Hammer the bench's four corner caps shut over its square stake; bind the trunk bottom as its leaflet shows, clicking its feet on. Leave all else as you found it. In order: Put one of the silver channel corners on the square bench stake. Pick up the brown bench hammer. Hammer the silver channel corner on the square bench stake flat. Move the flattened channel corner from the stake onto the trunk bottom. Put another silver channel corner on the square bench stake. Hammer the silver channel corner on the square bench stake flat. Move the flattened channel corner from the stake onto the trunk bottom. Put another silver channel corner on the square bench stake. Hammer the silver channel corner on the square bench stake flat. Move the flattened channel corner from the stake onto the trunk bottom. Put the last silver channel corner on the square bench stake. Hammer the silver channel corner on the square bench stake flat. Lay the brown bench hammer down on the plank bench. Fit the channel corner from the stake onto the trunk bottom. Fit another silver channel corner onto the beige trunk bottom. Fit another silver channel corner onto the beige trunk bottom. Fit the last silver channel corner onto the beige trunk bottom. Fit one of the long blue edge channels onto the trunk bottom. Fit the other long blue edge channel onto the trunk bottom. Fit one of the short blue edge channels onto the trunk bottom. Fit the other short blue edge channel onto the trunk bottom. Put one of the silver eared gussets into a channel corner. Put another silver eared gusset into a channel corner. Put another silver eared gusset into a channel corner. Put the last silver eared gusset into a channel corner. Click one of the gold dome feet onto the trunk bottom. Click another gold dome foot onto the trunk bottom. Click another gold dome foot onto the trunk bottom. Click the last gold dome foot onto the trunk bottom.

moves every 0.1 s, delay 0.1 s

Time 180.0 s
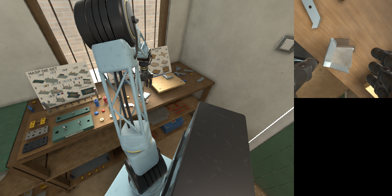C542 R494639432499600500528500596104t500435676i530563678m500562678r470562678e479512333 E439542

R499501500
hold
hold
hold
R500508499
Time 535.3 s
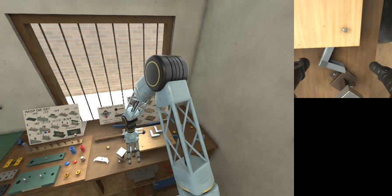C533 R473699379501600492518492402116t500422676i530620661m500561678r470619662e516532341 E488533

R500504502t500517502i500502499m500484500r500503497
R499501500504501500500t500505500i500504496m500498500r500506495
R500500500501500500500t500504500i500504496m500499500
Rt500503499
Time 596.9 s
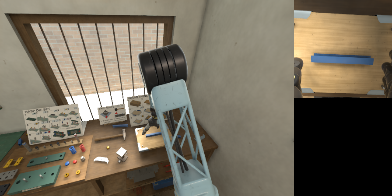C533 R515683410498599512597499525152t500408676i530593678m500590678r470593677e511525328 E488533

hold
R500500500500501500500t500502500i500498500m500498500r500497500
R499498500499506500500t500505500i500495500m500495500r500494500
R498497500499513500500t500508500i500492500m500492500r500492500
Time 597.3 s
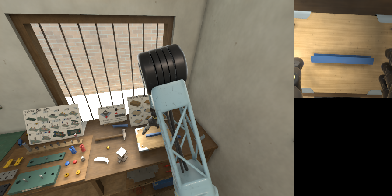C533 R515683410498599512597499523152t500409676i530589678m500589679r470589678e511525328 E488533

R497498500498521500500t500510500i500490500m500491500r500491500
R497499499498527500500t500510499i500490499m500490499r500490499
R496499500498531500500t500508499i500490499m500490499r500489499
R496500499498532500500t500507500i500490500m500490500r500490500
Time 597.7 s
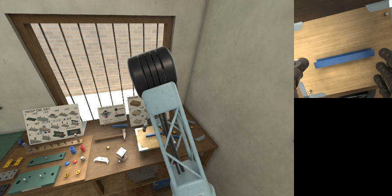C533 R514682410501600510600500491132t500421676i530576678m500576678r470576678e505527326 E488533

R496500500497533500500t500506500i500490500m500490500r500490500
R497500500497533501500t500507500i500489500m500490500r500489500
R497500500498533501500t500507500i500489500m500489500r500489500
R498500499498533501500t500508499i500489500m500489500r500489500
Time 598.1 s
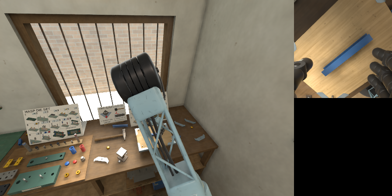C533 R513682409503600505584500446112t500428676i530563678m500564678r470563678e495531326 E488533

R497500500498533502500t500509499i500489500m500489500r500489500
R497500500499532502500t500509500i500489500m500489500r500488500
R497500499499530502500t500509500i500488500m500488500r500488500e483510500
R497501499499527502500t500510500i500488500m500488500r500488500
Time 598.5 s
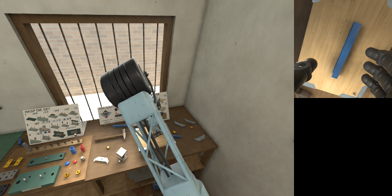C533 R512682409502600501551500414090t500437676i530550678m500550678r470549678e487535326 E488533

R498502500499521502500t500511500i500488500m500488500r500489500
R499502500500514501500t500510500i500489500m500489500r500489500
R500501500500507500500t500510500i500489500m500489500r500489500
Rt500511500i500488500m500488500r500488500
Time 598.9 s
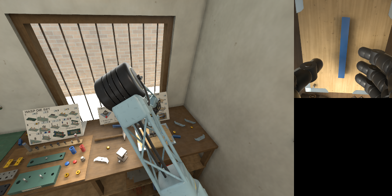C533 R511683409500600500525500403064t500449676i530536678m500536678r470536678e482538326 E488533

Rt500512500i500495500m500494500r500495500
Rt500512500i500495500m500495500r500496500
Rt500512500r500497500
Rt500512500
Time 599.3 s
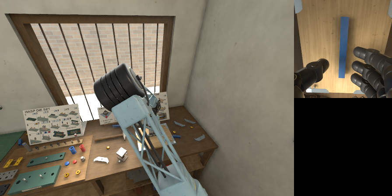C533 R511683409500600500525500403040t500463676i530527678m500527678r470527678e482539326 E488533

Rt500502499i500498500m500497499
Rt500504498i500497499m500496499r500497499
Rt500503500i500500501m500499500r500500501
Rt500502500i500499500r500500501
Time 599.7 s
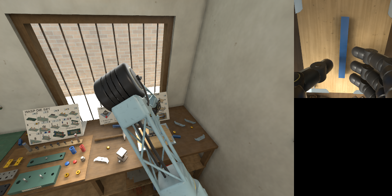C533 R511683409500600500525500403032t500469675i530524678m500524678r470525677e482539326 E488533

Rt500504500i500499500m500499500r500499500
Rt500501501i500501500m500501501r500500499
Rt500501501i500501500m500501500
Rr500501500
R498506499t500501500
R494515498
R492520498
